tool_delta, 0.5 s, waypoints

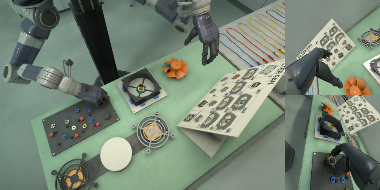R -212 644 318, 0 100 0, 100 0 1, 39, tips 15 21 124, 24 74 125, 6 74 125, -10 41 57, -21 40 52. L 209 439 424, 0 100 0, -51 0 86, 96, tips 15 12 123, 21 -106 124, 4 -106 125, -13 -107 122, -28 -104 102. Base. Camera 680, 0 88 47, 100 0 0

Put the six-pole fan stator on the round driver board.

R512534457500500500485t502519496i499490498m500492498r500503498l500502498 L500500500 B500500500
